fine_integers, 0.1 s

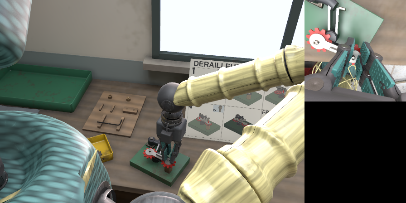R 550 -194 98, -1 0 -100, -28 -96 0, 15. Camera -182 -251 897, 77 12 -62, 15 -99 -1
55037,-19375,9778,31103,-4390,-95,1464

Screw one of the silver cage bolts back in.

55114,-18971,9753,31396,804,-95,0
